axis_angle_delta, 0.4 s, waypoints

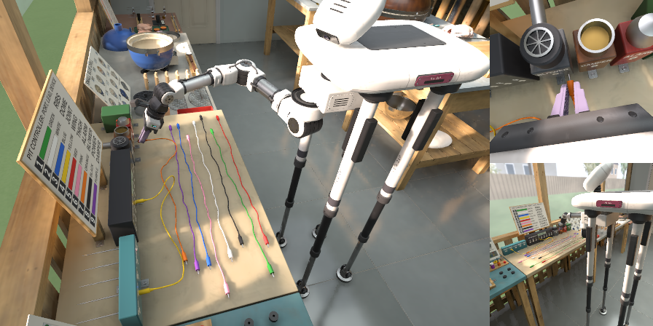R 834 -227 83, 50 1 -86, 1 -100 0, 11. Base. Camera 766 849 882, -25 -70 -67, -96 29 5

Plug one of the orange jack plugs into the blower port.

position: -0.2 1.1 -0.6; rotation: -0.36 0.91 -0.19 0.2; gripper: 0.0
